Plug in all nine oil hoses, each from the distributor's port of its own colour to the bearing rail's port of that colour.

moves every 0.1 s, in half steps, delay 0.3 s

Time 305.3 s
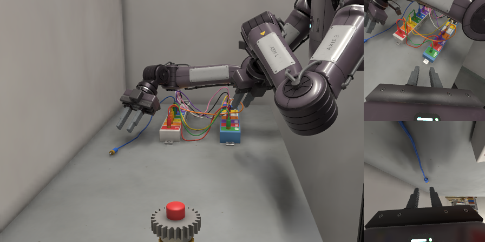C516 R455596554458563435588510453027e560555583 L541573542475579556591500541026e557545434

R502498501500502500500
hold
hold
R494504484500502500500
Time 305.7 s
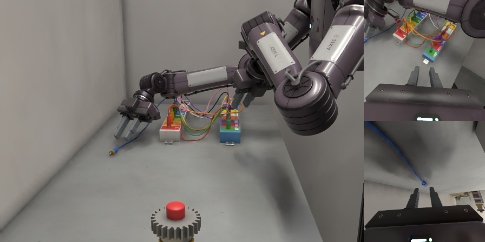C516 R454600551459562433586500448027e559553583 L541573542475579556591500541026e557545434

R484512467500506500500
R481516460500506500500
R485518465500506500500
R492518477
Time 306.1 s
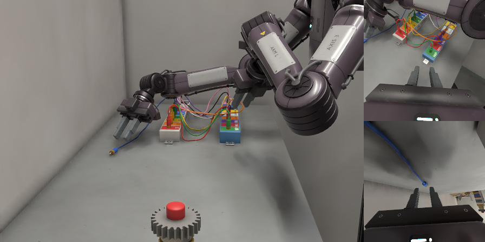C516 R452601548458562433585500447027e559553581 L541573542475579556591500541026e557545434

R496516488
R501510496
R503506500
R503502500
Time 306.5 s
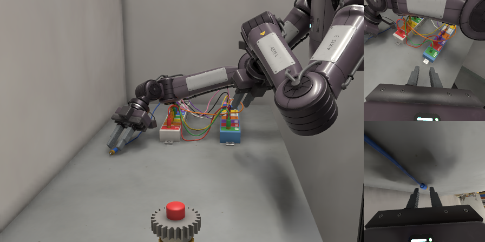C516 R449605542456562435583499444027e557552580 L541573542475579556591500541026e557545434

hold
hold
R503500500500500500473
hold
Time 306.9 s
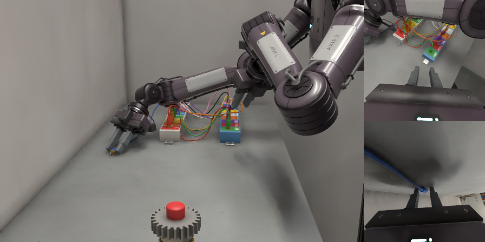C516 R449606541456562435583500444027e557551580 L541573542475579556591500541026e557545434

hold
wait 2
R506500499500500500500
hold
hold
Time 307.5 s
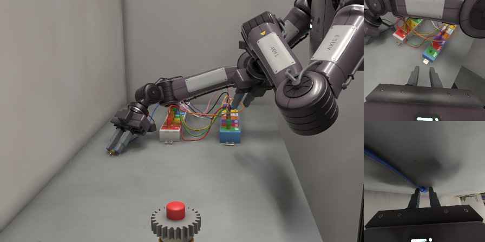C516 R448607541456562435583500444015e557551580 L541573542475579556591500541026e557545434

hold
R510474510502498501500
R517446521505496506500
R524428539512492514500
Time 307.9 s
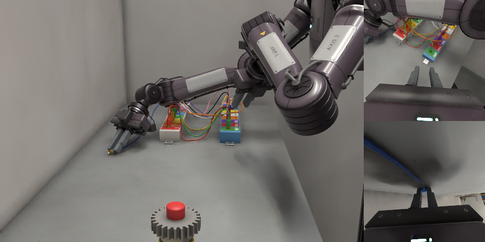C516 R449607541455562435583500444013e557551580 L541573542475579556591500541026e557545434

R534424556518484520500
R543426571528478527500
R547430582534474531500e513514534
R550436589538470534500
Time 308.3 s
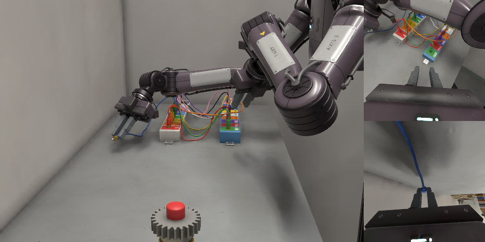C516 R453593549454563438585513450013e563556579 L541573542475579556591500541026e557545434

R549440590539470532500e503504556
R540456575532474525500e510502597
R534476556525480517500e519498616
R530486548520482514500e522494601
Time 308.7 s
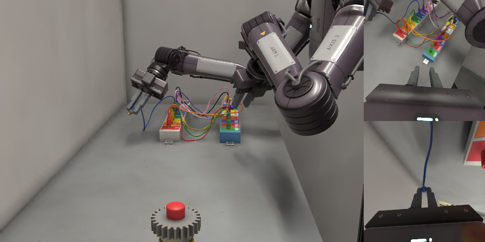C516 R463579568449567446586545475013e566560587 L541573542475579556591500541026e557545434

R530484548519482515500e524490585
R539486566526478518500e537484597
R553492588536472522500e558472619
R561496601540468526500e575456630
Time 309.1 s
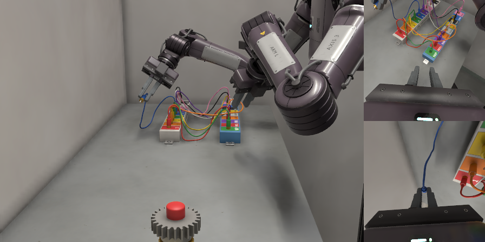C516 R469575578448570450582557494013e570560604 L541573542475579556591500541026e557545434

R563498605542466527500e586440628
R566498600542464524500e587432610
R571498594544464521500e589440579
R578498584544466521500e593452553
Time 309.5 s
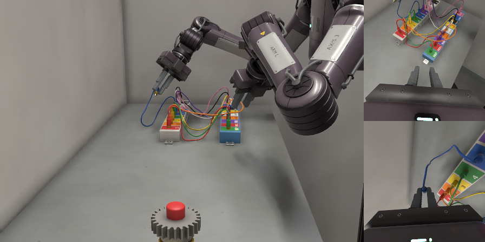C516 R480574597445573459569567527013e583554629 L541573542475579556591500541026e557545434

R585498574543466518500e598458537
R590498563542466517500e600466521
R595500557543468515500e601480502
R599500554544468514500e599498481
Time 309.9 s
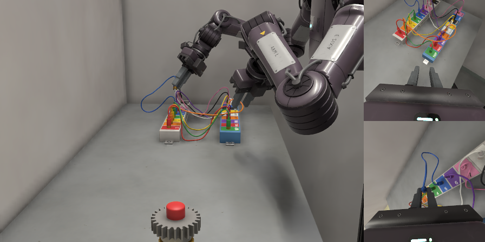C516 R496574617443575468545562565013e604541648 L541573542475579556591500541026e557545434

R602500557544466514500
R604502558544464511500e601500461
R606504555545466509500e600488458
R596512548541470507500e589492450
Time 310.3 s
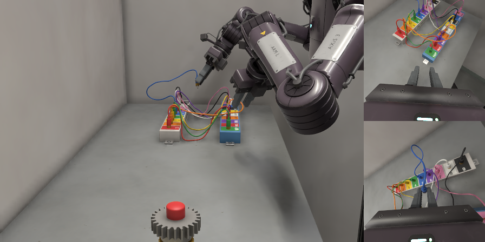C516 R519573632440577479514536592013e633538646 L541573542475579556591500541026e557545433

R581524537535474505500
R558538526525482503500e545516446
R536552515514490500500e524524456
R517558507507494500500
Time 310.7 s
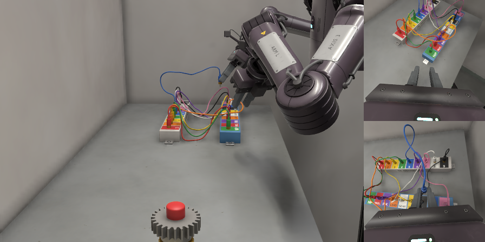C516 R538575642439578487492510599013e649536638 L541573542475579556591500541026e557545434

R507552500
R504538498
R504522498
R501510498
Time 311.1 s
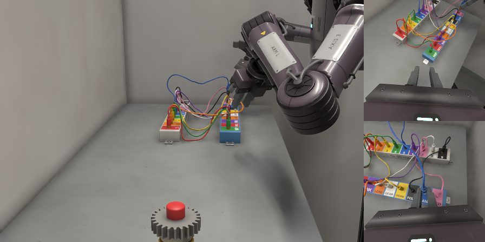C516 R544588645439579490484500599013e656540628 L541573542475579556591500541026e557545434

hold
hold
hold
hold
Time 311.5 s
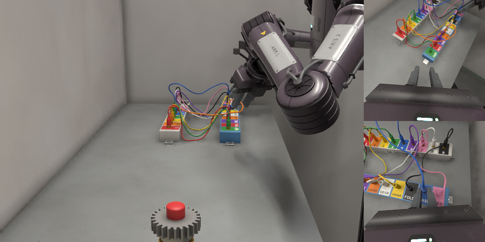C516 R544591645439579490484500599013e656541627 L541573542475579556591500541026e557545434

R502498497
hold
R502498497
hold
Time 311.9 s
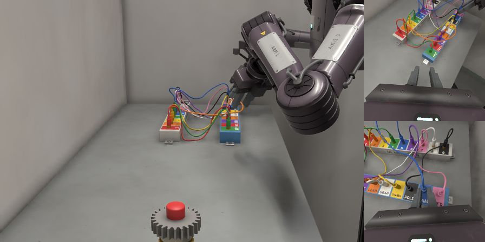C516 R544591645439579490484500599013e656541627 L541573542475579556591500541026e557545434

hold
hold
hold
hold
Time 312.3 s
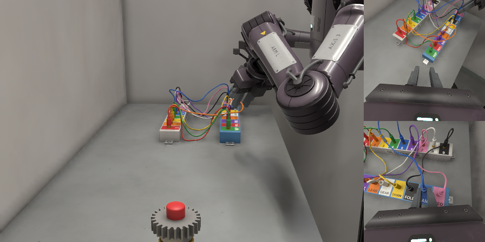C516 R544591645439579490484500599013e656541627 L541573542475579556591500541026e557545434

hold
R501504498
R501512498
R501512498
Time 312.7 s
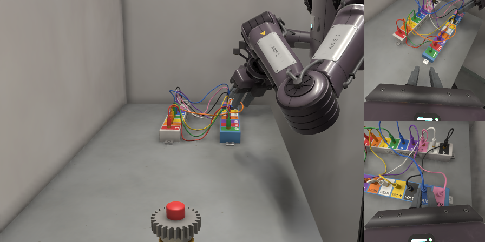C516 R544591645439579490484500599013e656541627 L541573542475579556591500541026e557545434

R501508498
R501510498
R504514498
hold
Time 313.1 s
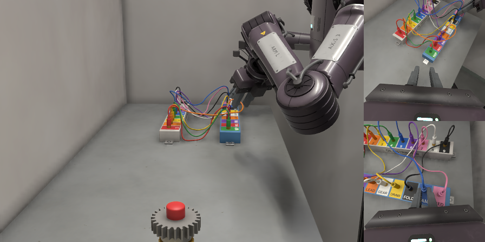C516 R544594645439579490484500599013e656542626 L541573542475579556591500541026e557545434

hold
hold
hold
R504510498
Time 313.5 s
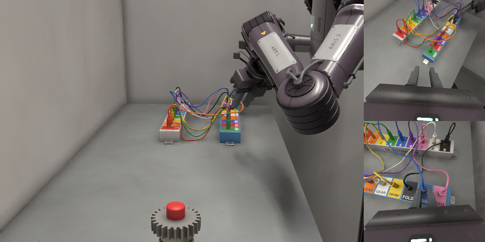C516 R544595645439578490484500599013e656542625 L541573542475579556591500541026e557545434

R504516498500500497500
R504518498
R504514498501500496500
R504514498
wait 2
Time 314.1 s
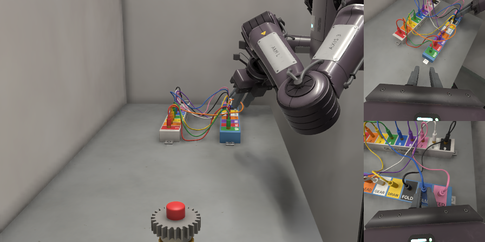C516 R544596645438578490484500599013e656543625 L541573542475579556591500541026e557545434

hold
R504504498500500497500
R502496497
R502494497498500499500
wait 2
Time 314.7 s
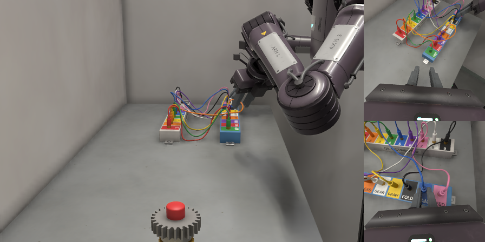C516 R544596645439579491484500599013e656543625 L541573542475579556591500541026e557545434

hold
R502496497500500500514
R502498497
hold
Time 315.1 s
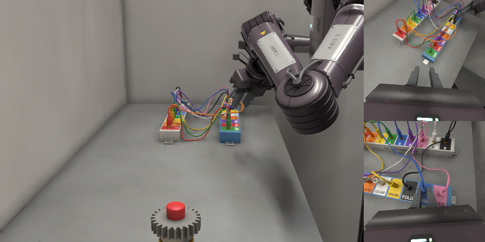C516 R544596645439579490484500599013e656543625 L541573542475579556591500541026e557545434

hold
hold
hold
hold
hold
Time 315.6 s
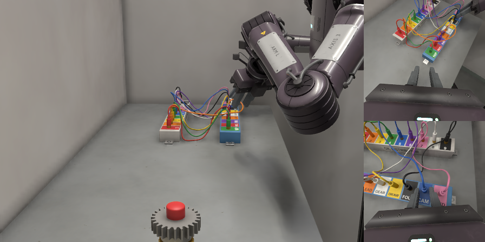C516 R544596644439579490484500599027e656543625 L541573542475579556591500541026e557545434

hold
R519472501
R538444505
R551422504
R555408505
R551396507
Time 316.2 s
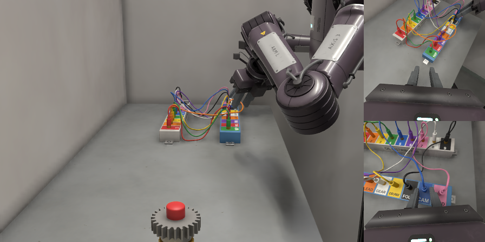C516 R547592645439579490485500599027e659540624 L541573542475579556591500541026e557545434

R543390505
R534396504e516456519
R525410503e519446521
R516432499e510462517
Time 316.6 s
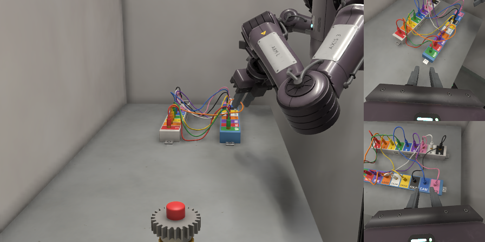C516 R558572647439579491485500599027e664534623 L541573542475579556591500541026e557545434

R510454497
R506478499
hold
R501498498
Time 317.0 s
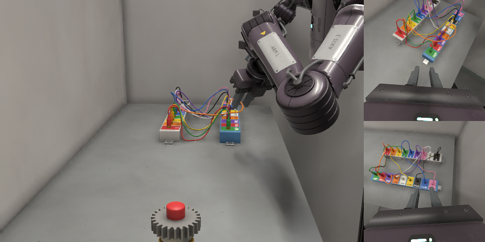C516 R563555647440579490485500599027e667526627 L541573542475579556591500541026e557545434

hold
hold
hold
hold
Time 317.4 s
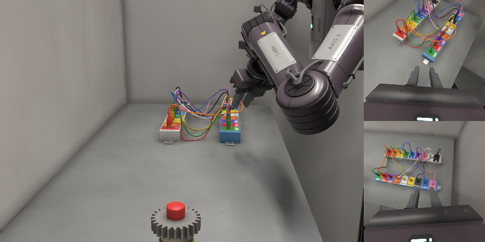C516 R563553648439579490484500599027e666526627 L541573542475579556591500541026e557545434

hold
hold
hold
hold
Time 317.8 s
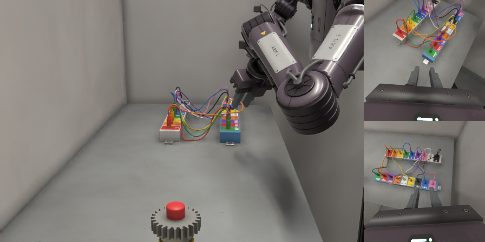C516 R563553648439579490484500599027e666526627 L541573542475579556591500541026e557545434

hold
hold
hold
hold
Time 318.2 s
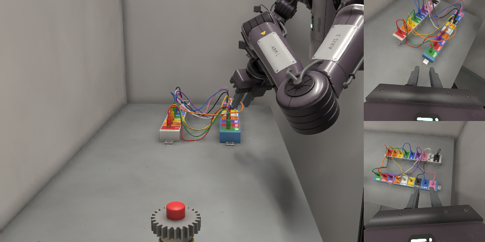C516 R563553648439579490484500599027e666526627 L541573542475579556591500541026e557545434

done
